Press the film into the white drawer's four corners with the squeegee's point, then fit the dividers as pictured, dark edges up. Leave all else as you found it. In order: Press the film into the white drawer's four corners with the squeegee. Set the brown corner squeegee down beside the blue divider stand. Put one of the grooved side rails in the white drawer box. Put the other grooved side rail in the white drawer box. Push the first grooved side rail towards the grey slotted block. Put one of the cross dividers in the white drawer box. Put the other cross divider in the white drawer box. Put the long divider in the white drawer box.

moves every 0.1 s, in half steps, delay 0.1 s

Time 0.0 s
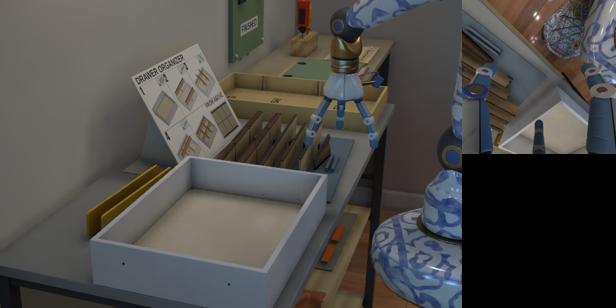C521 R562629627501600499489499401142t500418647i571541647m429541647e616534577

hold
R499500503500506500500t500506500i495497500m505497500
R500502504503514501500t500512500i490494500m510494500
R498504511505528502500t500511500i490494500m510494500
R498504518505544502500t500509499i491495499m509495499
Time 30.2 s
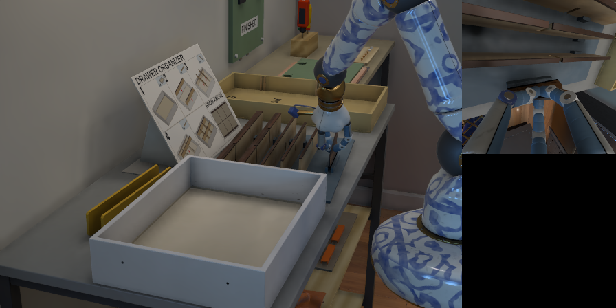C521 R562652670511590543565461565000t500496645i504504646m490505645e581542588

R500504500
R500508500
R500510500
R500510500
hold
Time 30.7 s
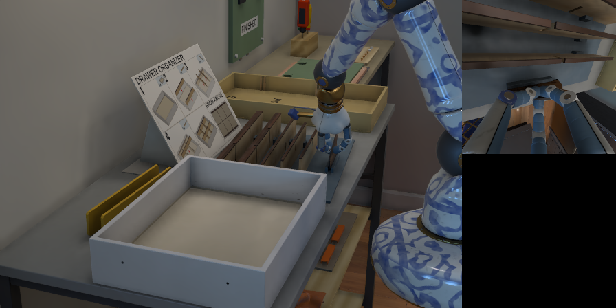C521 R562654670511590543565461565000t500496645i504504646m490505645e580543589

R500502500
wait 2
Rt500529477i465478461m537479464
Rt500519485i474483474m529484476
Rt500500496i495496492m509495493
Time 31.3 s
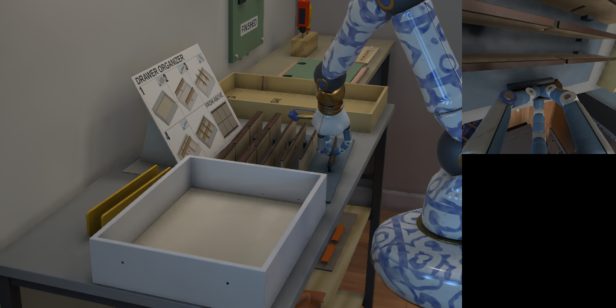C521 R562655670511590543565461565000t500495645i504503646m490505645e580543589

Rt500486501i512506500m493504500
Rt500486502i513508502m491507502
Rt500488503i512508503m491507502
Rm495504502
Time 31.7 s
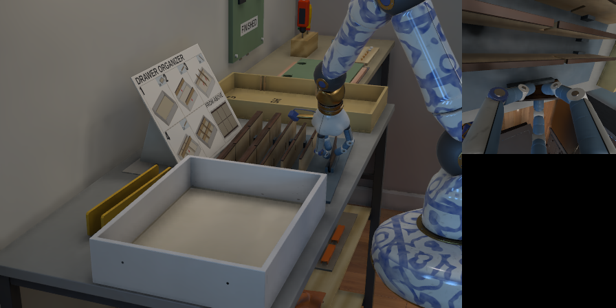C521 R562655670511590543565461565022t500480646i516509646m483510646e580543589

Rm499501501
hold
Rm501499500
Ri499500500
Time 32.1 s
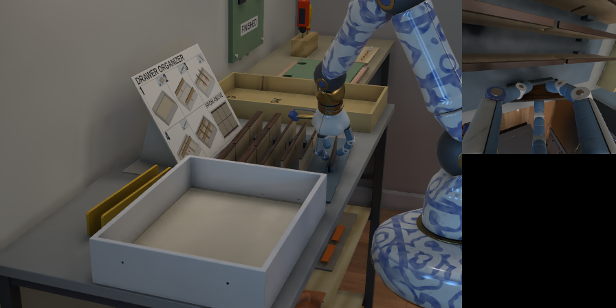C521 R562655670511590543565461565027t500479647i519511647m482511647e580543589

hold
hold
hold
hold
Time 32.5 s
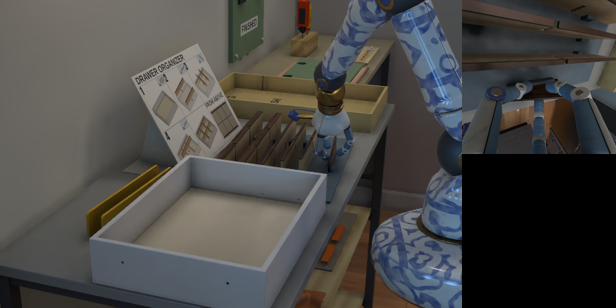C521 R562655670511590543565461565026t500479647i518511646m482511647e580543589

hold
hold
hold
hold
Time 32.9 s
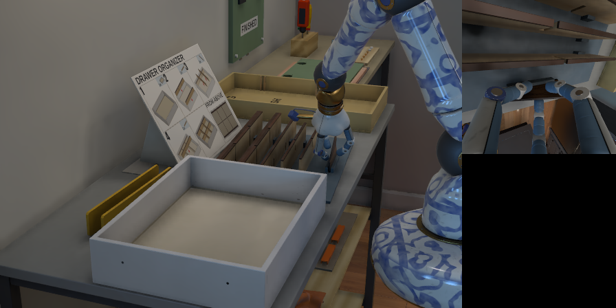C521 R562655670511590543565461565026t500479647i518511646m482511647e580543589

hold
hold
R500488500t500498500i502501500m498501500
R498474501500498500500t500494500i506503500m494503500
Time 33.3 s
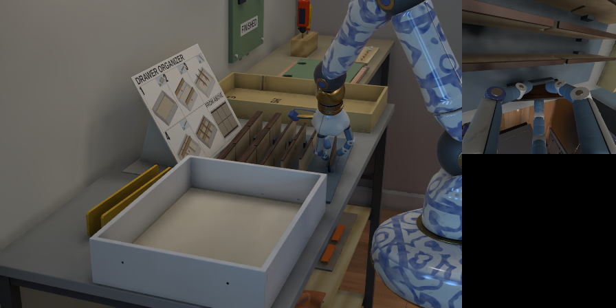C521 R562654670511590543565461565027t500478647i518511646m482511647e580543589

R491460503496490495500
R479454508492476490500
R464460513486458484500
R451470518479440478500
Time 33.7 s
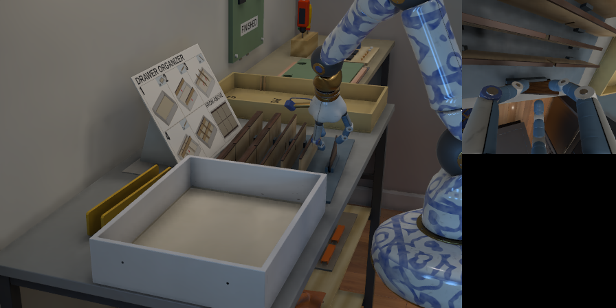C521 R558645671510591540550461578038t500473647i524514646m476513647e586541590

R438482523474426475500
R431492526472416476500
R429498526473410478500
R429498526474406482500
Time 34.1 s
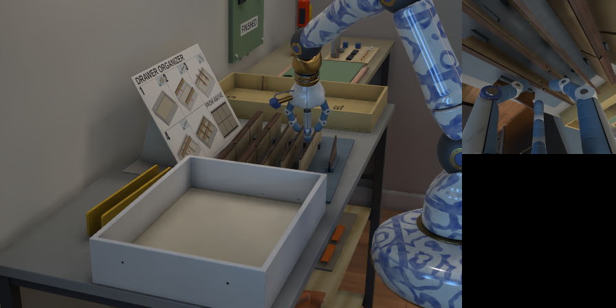C521 R543643676507596526490475596039t500473647i524514646m476514647e581545601

R429498526476406486500
R431498526475408490500
R431500526476406494500
R432500525478410498500
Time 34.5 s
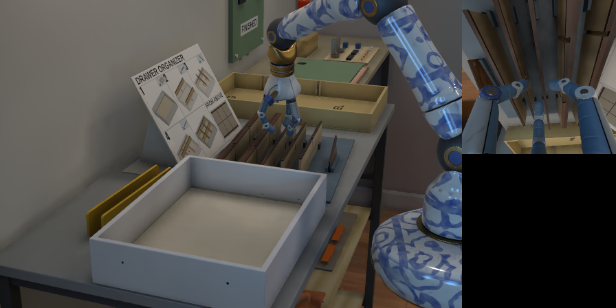C521 R528642680503599510428495570039t500473647i524514646m476514647e575554615

R444504521483424500500
R455508517488440502500
R472508510492460503500
R485508506496478501500
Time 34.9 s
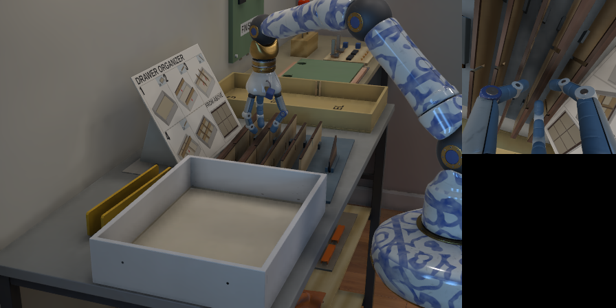C521 R518643683501600500405501531039t500473647i524514646m476514647e572564625

R494508502
R498506501
hold
hold
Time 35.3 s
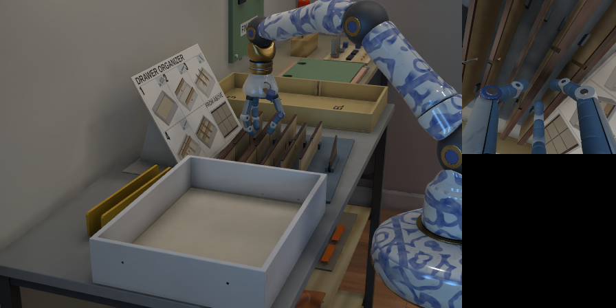C521 R517645684500600500404500528039t500473647i524514646m476514647e571565626

hold
hold
hold
hold
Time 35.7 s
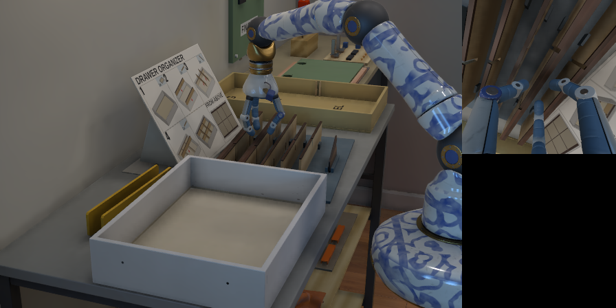C521 R517645684500600500404500528039t500473647i524514646m476514647e571565626

hold
R500508500
R500518500
R500528500498500501500
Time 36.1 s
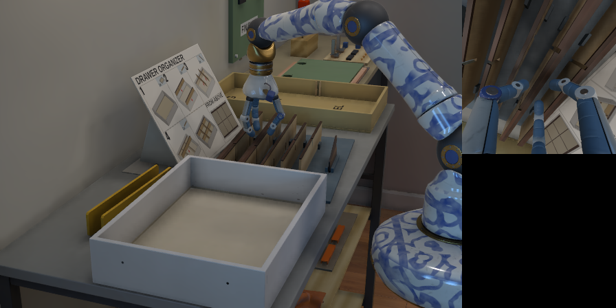C521 R517647684500600500404500528039t500473647i524514646m476514647e571566626

R498532501t500503500i498499500m504498500
R499524503500498500500t500509500i493496500m508495500
R500512500t500512500i490494500m510494499
R502504499500500500500t500506500i491495500m506497499
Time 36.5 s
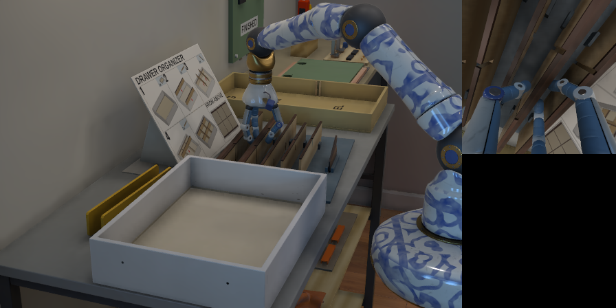C521 R517652684500600499404500527025t500480647i519511647m482510647e570567627

Rt500500499i495497500m501500500
R500502500t500508496i492495495m509494495
Rt500520490i479486486m524485485
Rt500530482i469480474m533479473
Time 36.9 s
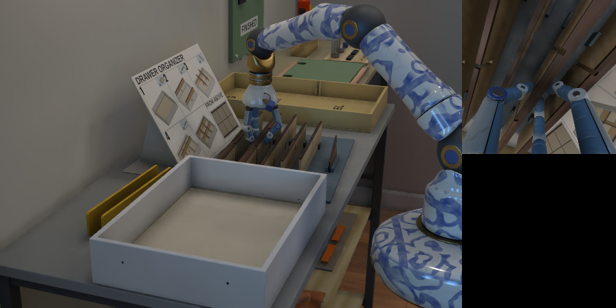C521 R517652684500600499404501527015t500482646i511509645m488509645e570567627

Rt500533478i469478471m532478471
Ri478480478m522479478
Rt500530482i481480481m519479481
Rt500528483i482479482m518479482
Ri484480483m516479483
Rt500528483i485480484m515479484
Ri486480485m514479485
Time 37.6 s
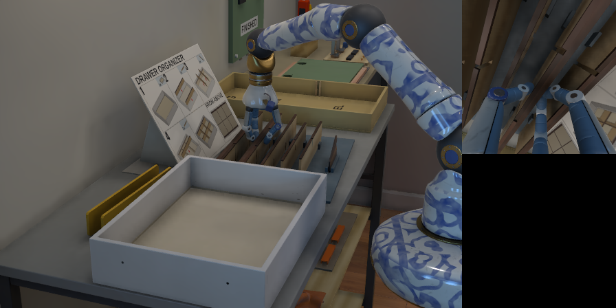C521 R517652684500600499404501527009t500483646i506508643m494508643e570567627

R500500500
Ri487479486m513478486
R500492500m512478486
R500480500i488479486
R500458500t500528483i489479487m511478487
R500432500m510478487
R499408498i490479487
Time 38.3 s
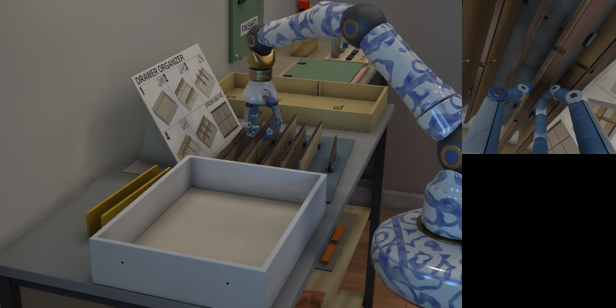C521 R517646684500600499404501527009t500482646i506508643m494508643e571566626

R498396494t500526485i480484482m520484482
R492402479
R480424458
R468450431500502500500
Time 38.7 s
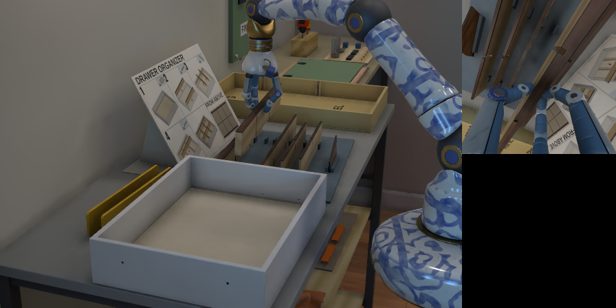C521 R515626681500600500404500528009t500483646i506509643m495509643e572562622

R455476408
R449492391
R445498384497502499500
R444500382t500525486i481484483
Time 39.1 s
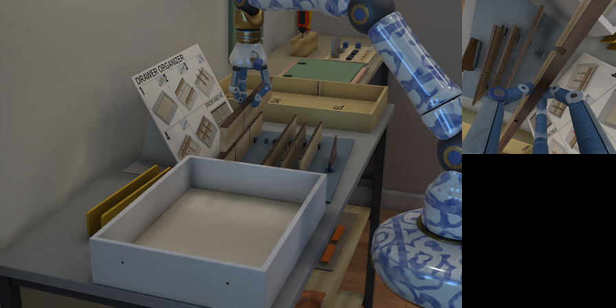C521 R506622661500600500404500529009t500483646i506509643m495509643e570555611

R445502380500502500500
R446502381500502500500
R444502382498502501500
R444502382498502501500
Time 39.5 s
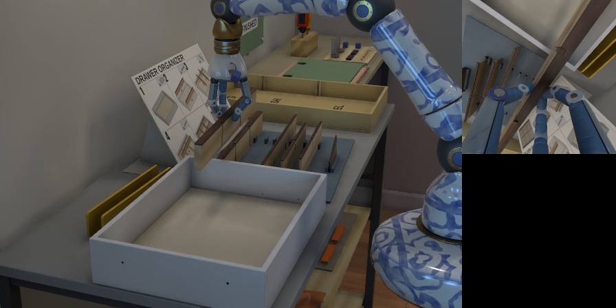C521 R494622635501600500405501530009t500483646i506509643m495509643e567553600

R446502381498502501500
R445502380498502501500
R446502383498502501500
R445502384498502501500
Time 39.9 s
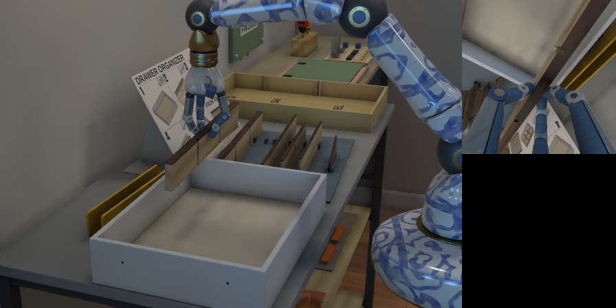C521 R483623609501600500405501532009t500483646i506509643m495509643e561556591

R445502384500502500500m519483483
R451506395500502500500
R461508412
R473510438
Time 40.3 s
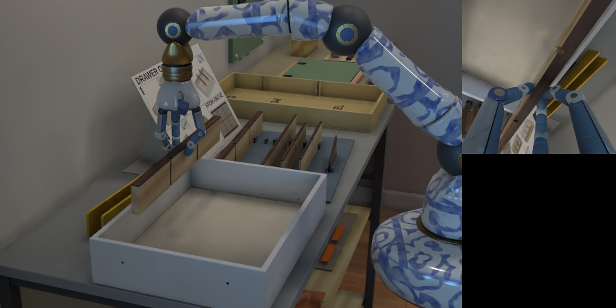C521 R472624585501600500406501533009t500483646i506509643m495509643e552564582

R483510466
R493508486
R499504496
R502502499498502501500
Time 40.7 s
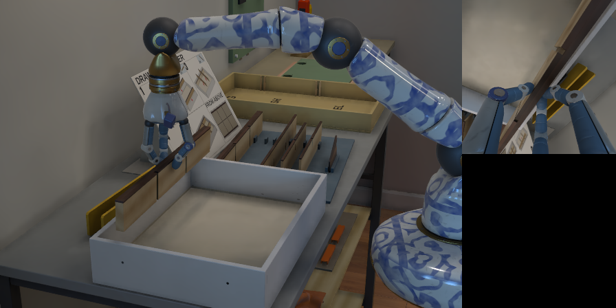C521 R469627579501600500406501533009t500483646i506509643m495509643e550566580

hold
hold
hold
R500498500
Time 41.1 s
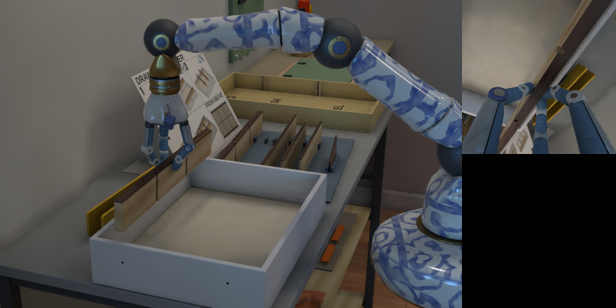C521 R469627579501600499406501534009t500483646i506509643m495509643e550566580

R500500500
R500504500499500498500
R499510503500500496500
R499514503500500494500
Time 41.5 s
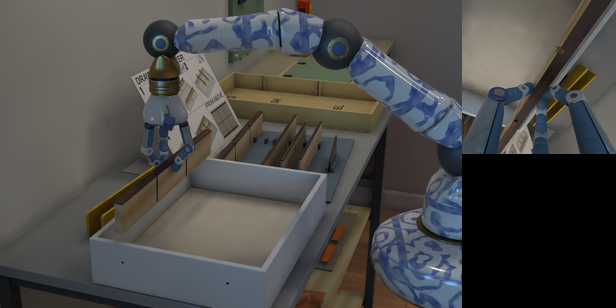C521 R469628579502600499406502534009t500483646i506509643m495509643e549567580

R501520502498500494500
R500524500
R500536500
R500548500
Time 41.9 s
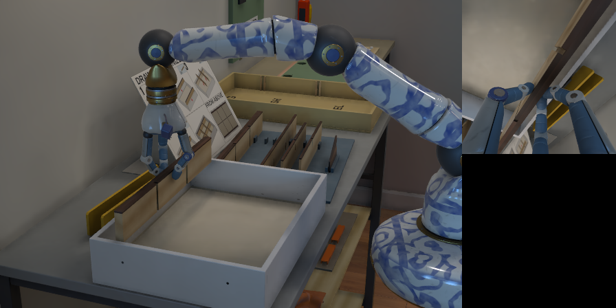C521 R468634579505600498406505534009t500483646i506509643m495509643e547570581

R500556500
R500560500
R502554499
R502540499
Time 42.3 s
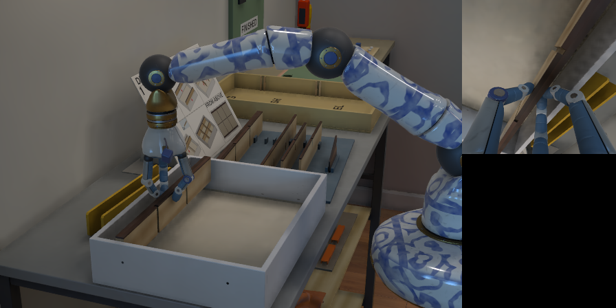C521 R468647579505600498406505534009t500483646i506509643m495509643e546571581

R502524499
R500514500
R501506502
hold
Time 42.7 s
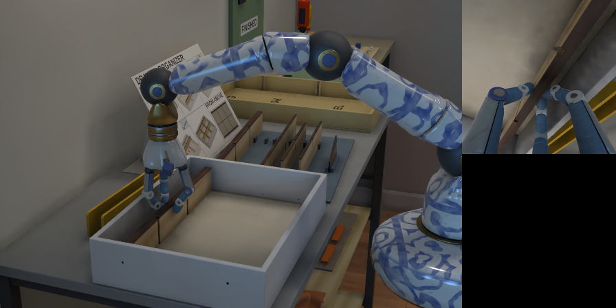C521 R469651579504600498406505534009t500483646i506509643m495509643e545572581

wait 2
R500500500
Rt500519490i485488488m515487488
Rt500507497i495495496m505495496
Rt500499500i501500500m499500500
Rt500499500i501500500m499500500
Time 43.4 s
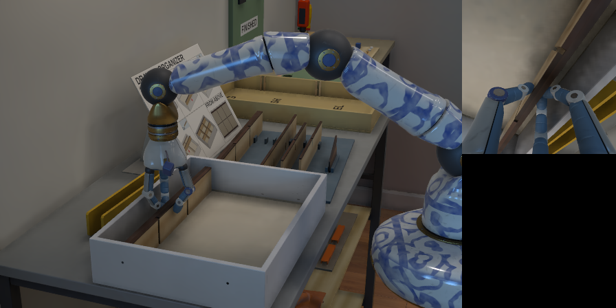C521 R469651579505600498406505534012t500481646i507509643m494509643e545572581

Rt500499500i501501500m499501500
Rt500498500i502501500m498501500
Rt500495500i507503501m492503501
Rt500492499i513503502m486504502
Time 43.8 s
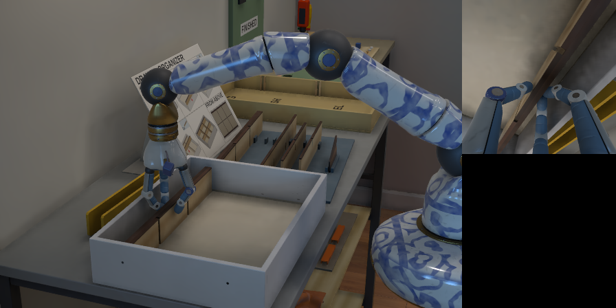C521 R469651579505600498406505534018t500478646i510511643m491511643e545572581

Rt500495500i511502503m488502503
Rt500499500i508501502m492501502
hold
Rm498500501
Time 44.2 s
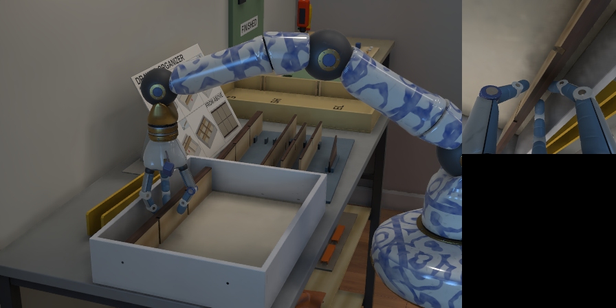C521 R469651579505600498406505534034t500474646i521513646m479513646e545572581

hold
hold
R500486500t500498500i502501500m498501500
R500472500
R502454506
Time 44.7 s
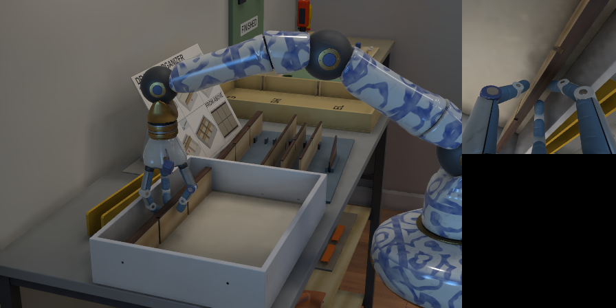C521 R469648579504600498406505534038t500473646i523514646m477514647e546571581

R506442515
R514442538
R521452563502498499500
R529476591
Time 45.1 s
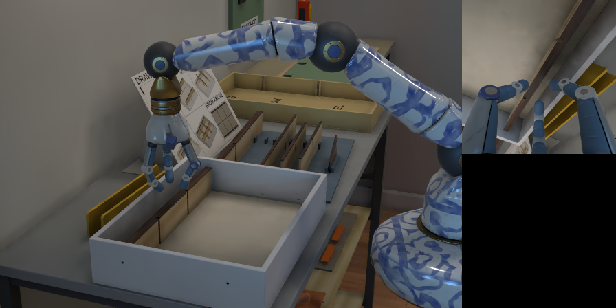C521 R471636587504600499406505534039t500472646i523514646m476514647e549567584

R536496608500498500500
R540504620501498502500
R540506622
R540508620503498501500
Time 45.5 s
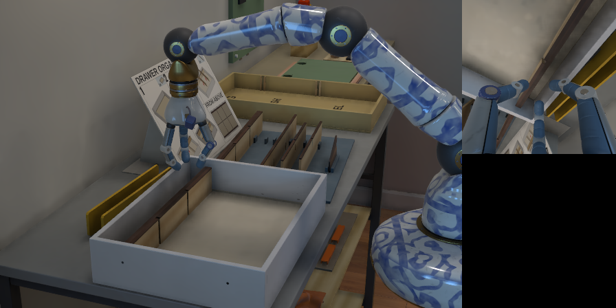C521 R479636611503600499405504532039t500472646i523514646m476514647e555562594

R540508622
R540506620501498502500
R540506620501496502500
R540508620
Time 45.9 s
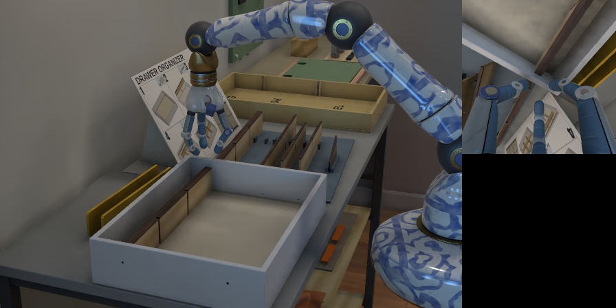C521 R487638637502600499405502530039t500472646i523514646m476514647e559562605

R540508622502498499500
R540508620503498501500
R539508618
R539508618503498501500
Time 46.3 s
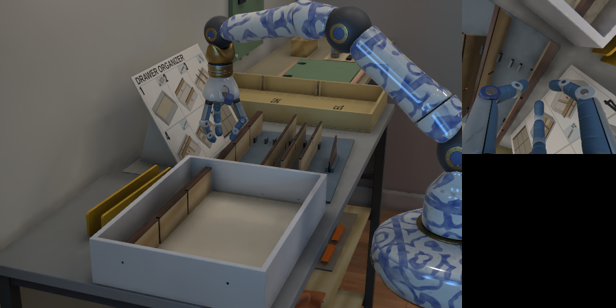C521 R495640663502600499404502529039t500472646i523514646m476514647e561568618

R538510614
R533512596503498501500
R526514576
R515514548
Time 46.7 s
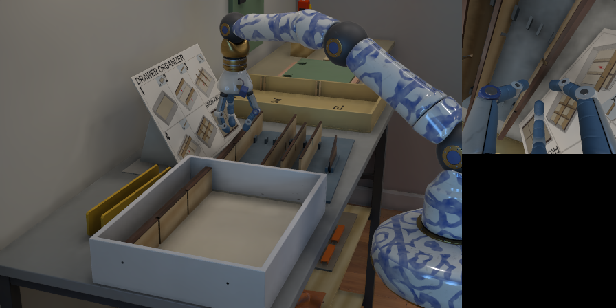C521 R502642684501600500404501527039t500472646i523514646m476514647e561579629

R509512524
R503508509
R501504502
hold
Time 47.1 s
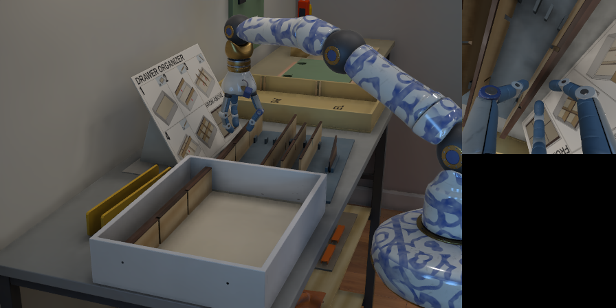C521 R503644688501600500404501528039t500472646i523514646m476514647e562582631

hold
hold
R499508498
R499518498
R500528500498500501500
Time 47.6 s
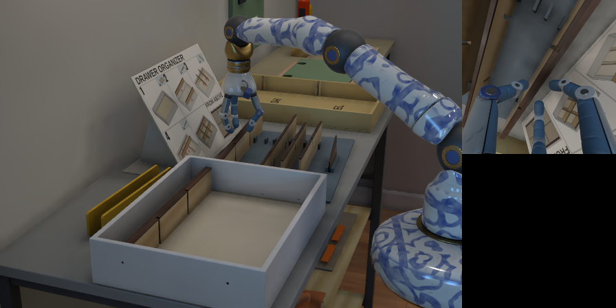C521 R503646687501600501404501528039t500472646i523514646m476514647e562582631

R500532500t500502500i499499500m502498500
R500524500t500508500i494496500m507496500
R500512500t500511500i491494500m510494500
Rt500508500i493496500m507496500
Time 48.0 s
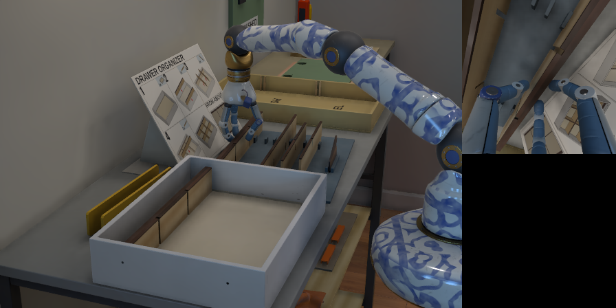C521 R503651687501600500404501528030t500477646i520512646m480512647e561583632

R500502500t500508496i490494495m511493494
Rt500519489i476486484m525485483
R500502500t500530480i466479470m535479469
Rt500531479m530479472
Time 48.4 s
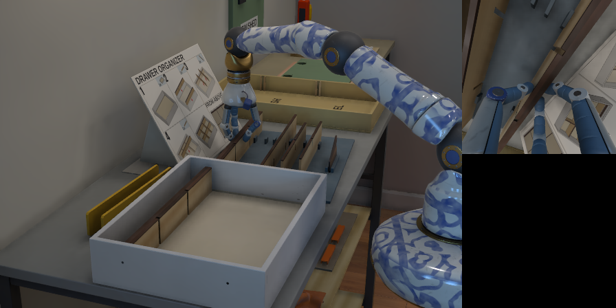C521 R503652687501600500404501528011t500482645i507508642m493508642e561583632

Rt500533477i477479477m524478476
Ri478478478
Rm523477477
Rt500532478i478477477
Rm522476476
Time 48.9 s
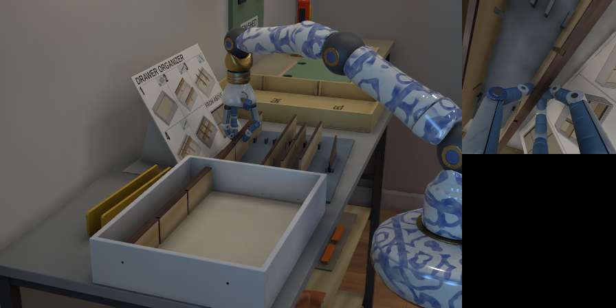C521 R503652687501600500404501528009t500483645i506508642m495508642e561583632

hold
Ri479477478m521476477
hold
R502490499i480476478m520475477
R502480499
R504462499i481476479m520475478
R508446497
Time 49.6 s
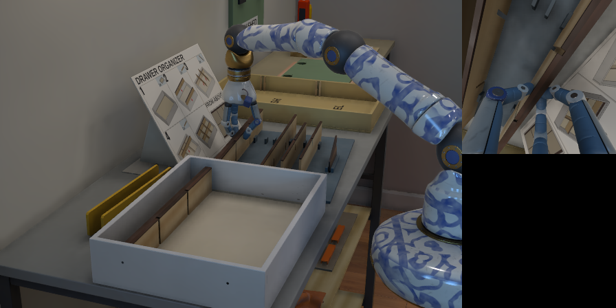C521 R503648687501600500404501528008t500482645i506508642m495508642e562582631

R518426496t500533477i482476479m519475478
R527416492
R537418484500496500500i483475480m517474479
R542426474500490500500
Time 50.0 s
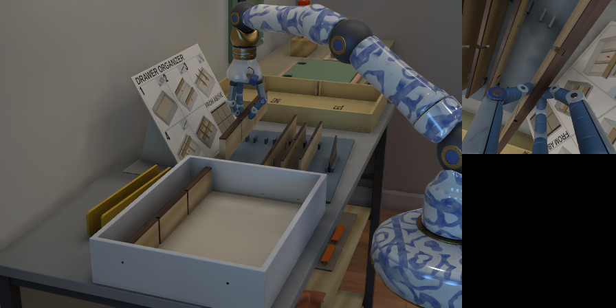C521 R509632686500600500404500527008t500482645i506508642m495508642e566572629

R536440459499480498500
R529456445499468498500t500534476i484475481m516474480
R517478430500454500500
R509490420500444500500i485474482m515474481
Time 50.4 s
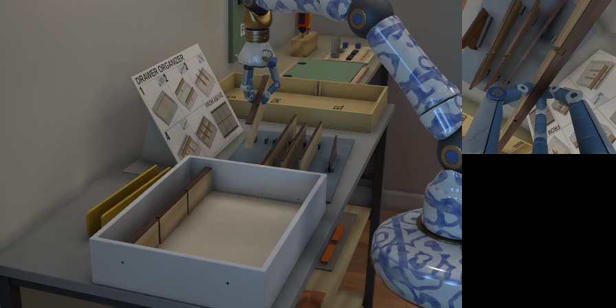C521 R515623674500600500400500504008t500482645i506508642m495507642e575557619

R505496415499440498500
R504498413499438498500
R504498411497438499500i487474482m514473481
R504498413497440499500
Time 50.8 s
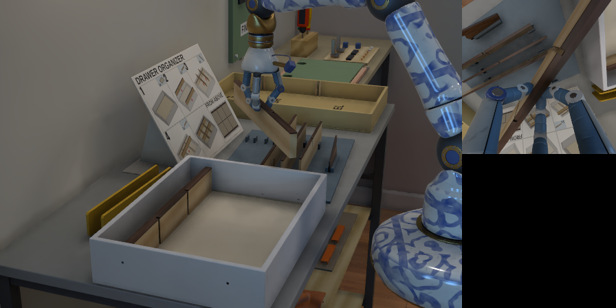C521 R517623656500600500409501459008t500482645i506507642m494507642e582548609

R503500416500440500500
R504500413500438500500t500535475i488474483m513473482
R504498413499440498500
R504498413497440499500
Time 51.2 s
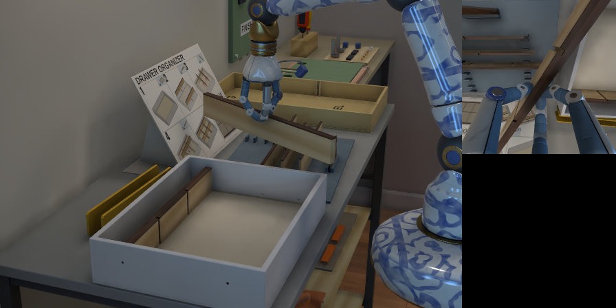C521 R518623637501600500436501423008t500482645i506507642m494507643e588542601

R504498413498440501500
R504498413500438500500
R504498413500438500500
R504498413497440499500
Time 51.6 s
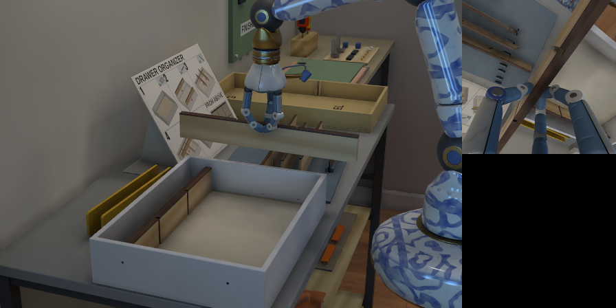C521 R519623619500600500477501403008t500482645i506507642m494507643e593539593

R504498413497440499500
R505500415500440500500
R505500415500440500500
R504498413500438500500
